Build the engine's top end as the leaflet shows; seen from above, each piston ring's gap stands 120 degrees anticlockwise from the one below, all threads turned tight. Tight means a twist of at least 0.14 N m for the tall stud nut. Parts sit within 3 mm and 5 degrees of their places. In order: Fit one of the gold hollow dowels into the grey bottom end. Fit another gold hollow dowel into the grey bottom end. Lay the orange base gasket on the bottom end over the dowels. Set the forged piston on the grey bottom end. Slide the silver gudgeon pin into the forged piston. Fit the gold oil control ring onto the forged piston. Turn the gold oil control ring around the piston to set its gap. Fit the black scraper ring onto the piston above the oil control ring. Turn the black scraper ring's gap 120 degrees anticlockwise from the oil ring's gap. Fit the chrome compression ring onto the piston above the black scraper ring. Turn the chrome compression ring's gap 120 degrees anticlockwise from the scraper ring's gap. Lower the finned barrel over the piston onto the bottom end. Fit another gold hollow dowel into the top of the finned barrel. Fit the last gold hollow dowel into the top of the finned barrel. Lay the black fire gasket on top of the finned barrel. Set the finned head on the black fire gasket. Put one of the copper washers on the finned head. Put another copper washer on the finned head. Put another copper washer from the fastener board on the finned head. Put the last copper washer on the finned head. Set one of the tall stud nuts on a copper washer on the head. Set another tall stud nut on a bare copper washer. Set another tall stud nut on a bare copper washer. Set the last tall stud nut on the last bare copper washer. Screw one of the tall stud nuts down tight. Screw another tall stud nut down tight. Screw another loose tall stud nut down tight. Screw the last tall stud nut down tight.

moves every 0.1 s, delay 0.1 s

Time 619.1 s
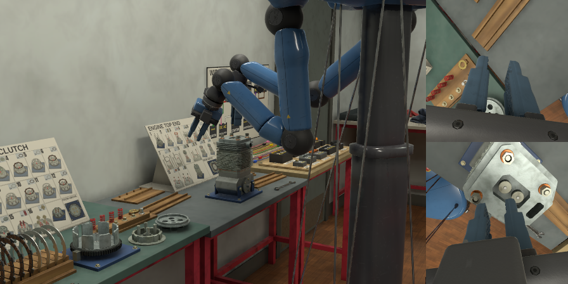C509 R519567770495600502468496595021e590535734 L480570709457585530590542509022e561562653

R502505491503448499500
R502507492502448498500
R502507494502449497500
R502507495502452497500
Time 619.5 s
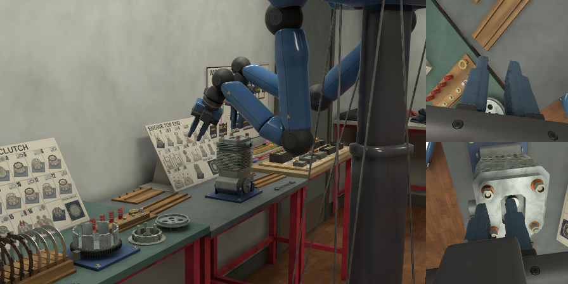C509 R520570765494600502406494534021e591537731 L480570709457585530590542509022e561562653

R501506496501459497500
R501506496500467497500
R501505498499474498500
R501503499499480499500
